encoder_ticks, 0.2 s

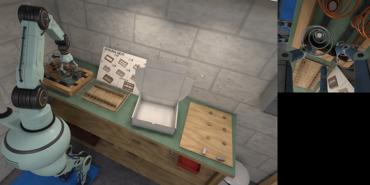R joints -26 25 106 -5 43 34, 421 207 941, 0 0 -100, 100 -8 0, 65, tips 0 -41 147, 35 20 146, -35 20 146. Torso joints 277. Base. Camera -354 -679 1715, 69 26 -67, 41 -91 7
1758,2330,3250,1993,2534,2431,65,0,-41,147,35,20,146,-35,20,146,277,0,0,2048

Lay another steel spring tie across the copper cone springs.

1818,2293,3313,1992,2506,2308,66,0,-41,147,35,20,146,-35,20,146,277,0,0,2048
